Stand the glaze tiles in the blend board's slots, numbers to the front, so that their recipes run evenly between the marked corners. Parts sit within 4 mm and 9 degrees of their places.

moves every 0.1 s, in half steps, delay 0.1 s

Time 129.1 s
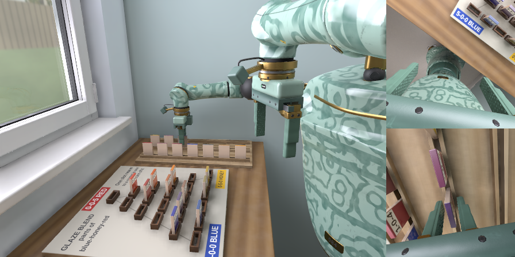C518 R488606531500600501519499598008e560546524 L541549377500600500479500598110e555497307

hold
R502496500
R500484500
R500468500
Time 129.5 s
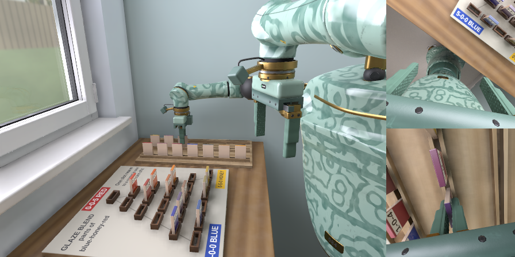C518 R488605531500600501519499598007e560546524 L541549377500600500479500598110e555497307

R502446498500508500500
R503426493500516500500
R498420472500524500500
R494426444500528498500
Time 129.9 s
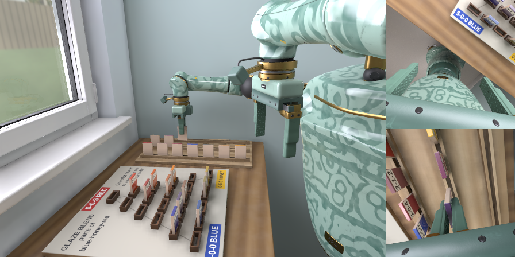C518 R488592530499600501527500596007e560545524 L541549377500600500479500598110e555497307

R492448416500530498500
R491472400500530500500
R490488394498530500500
R490498394498530500500
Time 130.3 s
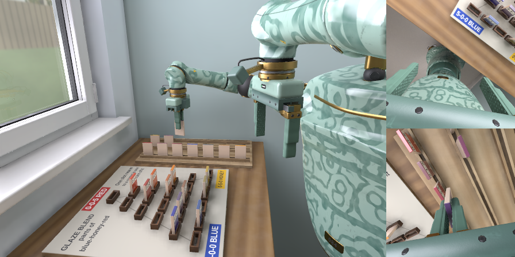C518 R486583511500600502548499588007e557544523 L541549377500600500479500598110e555497307

R489500390498530500500
R489500390498530498500e455484483
R489500392498530498500e452478477 Le502494500
R489500392498530500500e448480476
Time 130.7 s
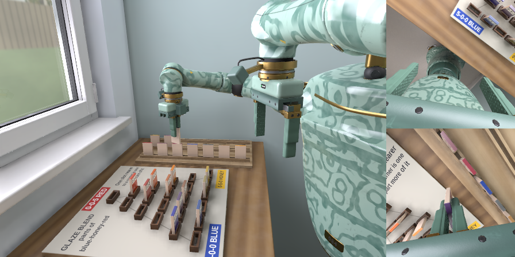C518 R483583488501600501567499575007e548542520 L540549377500600500479500598110e555497307

R489500392498530500500e444484469
R489500390498530500500
R491498389498530500500
R491498391498530500500
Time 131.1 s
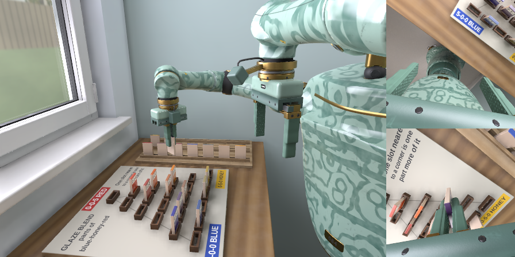C518 R481583464500600501582499557007e536538513 L540549377500600500479500598110e555497307

R489500392498530500500
R487500392498530500500
R489498392498530498500
R491498391500530498500
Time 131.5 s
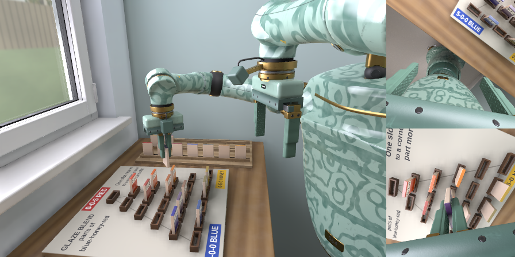C518 R479583441500600501593499537007e522536501 L540549377500600500479500598110e555497307

R489500392500530500500
R490504394498530500500
R490516396498532500500
R490530404498532500500
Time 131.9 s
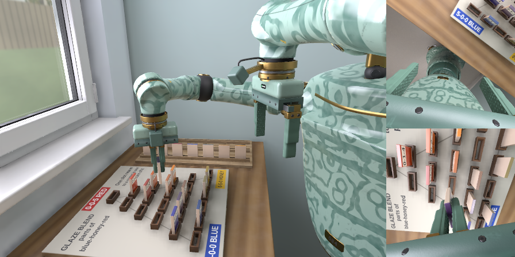C518 R476584417501600501599499515007e510537483 L540549377500600500479500598110e555497307

R493550428498530500500
R495562456500528502500
R498554482500526502500
R499540496498520500500
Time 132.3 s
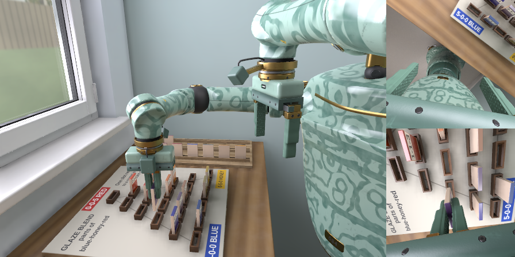C518 R475595404501600502600499492007e504544469 L540549377500600500479500598110e555497307

R500520502498510500500
hold
hold
R502506502502500500500
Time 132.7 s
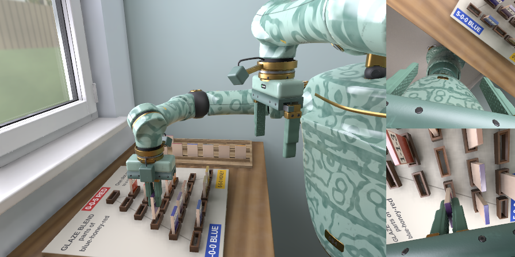C518 R475599404501600501599499485007e504548469 L541549377500600500479500598110e555497307

R502514502504500499500
R500522502
R500524500
R502522500
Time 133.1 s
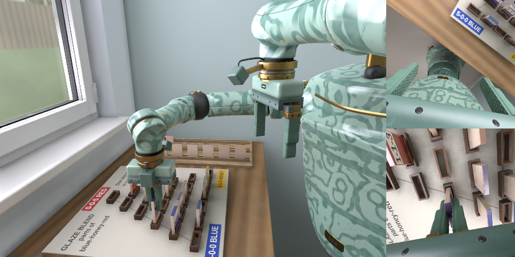C518 R475603404501600503599499485007e504549469 L540549377500600500479500598110e555497307

R502516500500500502521
hold
hold
R500500502
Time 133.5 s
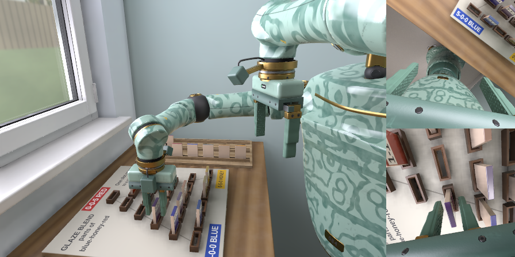C518 R475605404500600503599500485028e504551468 L541549377500600500479500598110e555497307

R500496502
R502478500
R502458502
R501438514500494500500
R500428531500484500500
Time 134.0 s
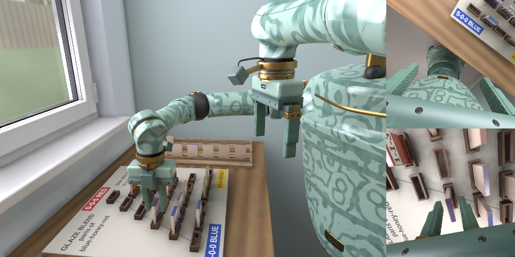C518 R475601404500600503599500485028e504548469 L540549377500600500479500598110e555497307

R501444561500476500500
R499466590500470500500
R500484604500468500500
R498494607500468500500
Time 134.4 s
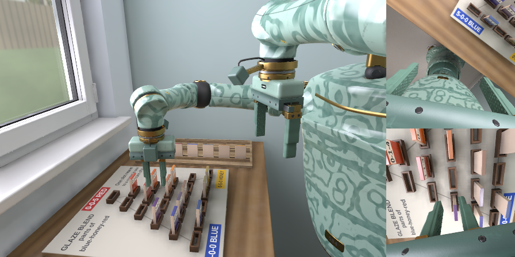C518 R475589417500600502600500502028e508541480 L541549377500600500479500598110e555497307

R498498605500468500500
R498500607502466500500
R500498606502466500500
R500498604500468500500
